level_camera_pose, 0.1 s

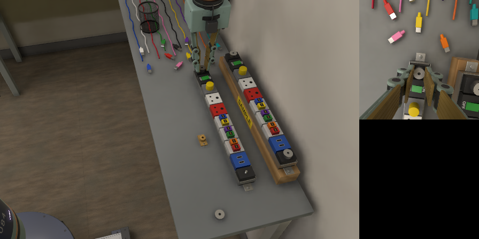R 86 752 843, 0 100 0, 97 0 24, 23. Base. Camera 817, 1 78 62, 100 -1 0
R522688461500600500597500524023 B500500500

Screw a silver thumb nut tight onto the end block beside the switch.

R522688461501600500599499488014
